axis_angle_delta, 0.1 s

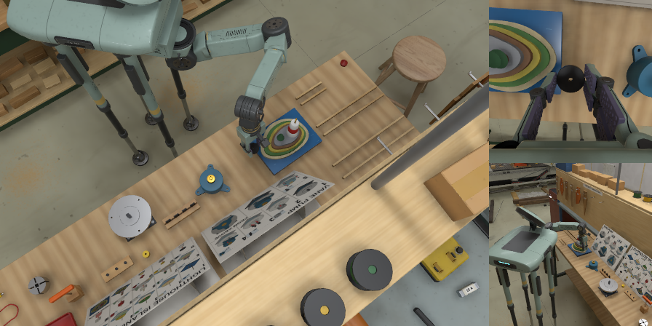R 553 -311 114, 11 -10 -99, -66 -75 0, 40. Base. Camera 594 -808 1412, -4 31 -95, 98 17 1

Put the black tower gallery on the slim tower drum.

position: 2.1 3.0 3.9; rotation: 0.00 0.00 -1.00 6.0; gripper: 3.0
base: 0.0 0.0 0.0
